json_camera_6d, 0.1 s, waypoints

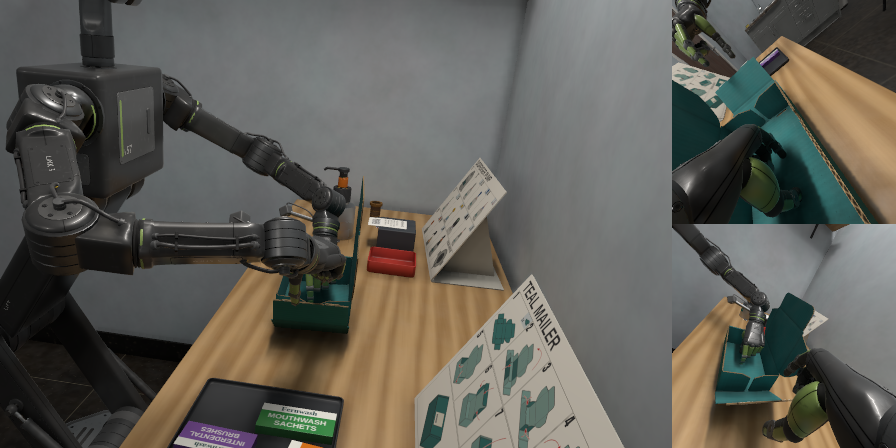R -47 108 993, -8 73 68, 55 -54 64, 48, tips 15 3 125, 15 89 126, 7 44 74, -10 41 66, -22 39 59. L -56 164 1286, -9 94 32, 5 -31 95, 30, tips 16 -15 124, 15 -76 125, 6 -43 69, -10 -41 61, -21 -40 55. Base. Camera 1394, 8 -94 -32
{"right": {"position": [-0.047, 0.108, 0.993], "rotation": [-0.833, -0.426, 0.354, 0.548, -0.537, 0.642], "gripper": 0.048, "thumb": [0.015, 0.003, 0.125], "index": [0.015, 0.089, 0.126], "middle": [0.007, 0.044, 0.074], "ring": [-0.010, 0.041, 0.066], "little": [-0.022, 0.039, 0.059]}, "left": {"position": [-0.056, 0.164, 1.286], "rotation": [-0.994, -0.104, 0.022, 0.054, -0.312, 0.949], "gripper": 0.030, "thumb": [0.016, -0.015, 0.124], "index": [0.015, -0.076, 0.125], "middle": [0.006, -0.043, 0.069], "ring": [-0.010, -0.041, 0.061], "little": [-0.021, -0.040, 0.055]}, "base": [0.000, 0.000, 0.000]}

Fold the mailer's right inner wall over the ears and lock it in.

{"right": {"position": [-0.048, 0.112, 0.985], "rotation": [-0.830, -0.437, 0.346, 0.550, -0.546, 0.632], "gripper": 0.037, "thumb": [0.015, 0.013, 0.124], "index": [0.015, 0.080, 0.125], "middle": [0.007, 0.044, 0.074], "ring": [-0.010, 0.041, 0.066], "little": [-0.021, 0.038, 0.058]}, "left": {"position": [-0.059, 0.177, 1.295], "rotation": [-0.994, -0.111, 0.023, 0.057, -0.316, 0.947], "gripper": 0.015, "thumb": [0.015, -0.020, 0.124], "index": [0.015, -0.073, 0.125], "middle": [0.006, -0.043, 0.069], "ring": [-0.010, -0.041, 0.062], "little": [-0.021, -0.040, 0.056]}, "base": [0.000, 0.000, 0.001]}
